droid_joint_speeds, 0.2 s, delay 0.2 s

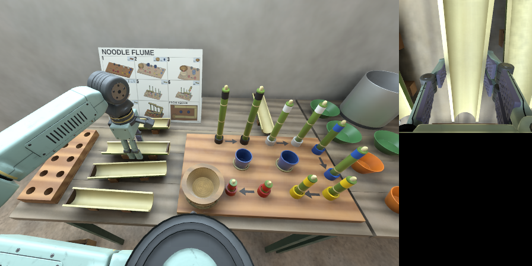R joints -83 98 80 120 78 94 63, 609 159 52, 0 0 -100, -98 18 0, 52. Torso joints 590. Base. Head -8 48. Camera 234 -11 518, 66 -9 -74, -14 -99 0

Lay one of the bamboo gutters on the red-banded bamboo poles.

[0.19, 0.20, -0.27, 0.19, -0.33, 0.06, -0.46, 0.64, 0.000, 0.000, 0.000, 0.00, 0.00, 0.00]
